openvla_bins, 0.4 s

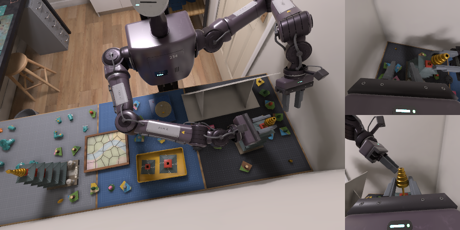R 373 28 632, 96 -29 4, 28 88 -39, 33. L 462 -33 638, 24 86 45, -96 29 -4, 38. Base. Camera 897, -8 -38 -92

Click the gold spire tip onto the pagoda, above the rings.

130 138 152 128 128 128 116 128 128 128 128 128 128 89 128 128 128
